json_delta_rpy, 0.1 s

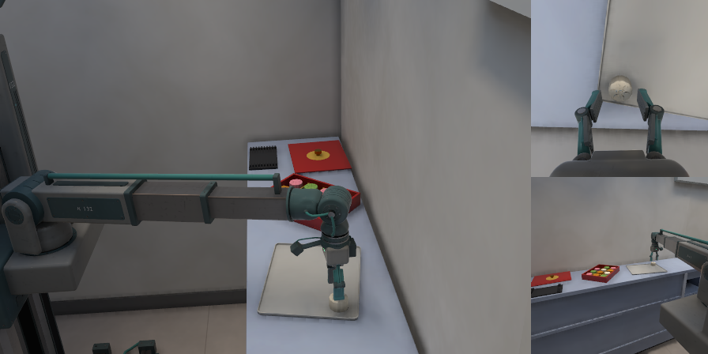R 823 -244 67, 0 0 -100, -7 100 0, 58. Base. Camera 671 -1398 938, 0 90 -44, 100 -3 -6

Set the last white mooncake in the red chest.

{"arm": {"position": {"x": 0.8, "y": 0.3, "z": -7.0}}}
